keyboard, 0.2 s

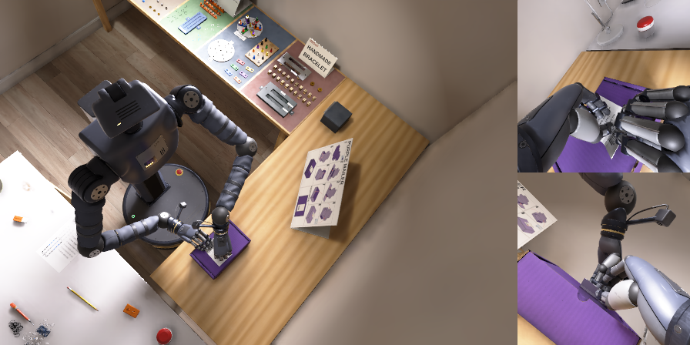R -60 1585 258, 75 46 -47, 44 -88 -15, 0, tips 16 41 124, 22 53 125, 4 51 123, -13 50 121, -28 52 109. L -24 1594 223, -10 99 -3, -19 1 98, 13, tips 15 -32 124, 21 -59 125, 4 -61 124, -12 -62 122, -28 -64 109. Base. Camera 1683, 10 93 35, 99 -10 0

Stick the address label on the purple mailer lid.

R> r1 thumb 0 -9 3 index 1 9 4 middle 0 4 2 L> a1 f1 z2 middle 0 -1 1
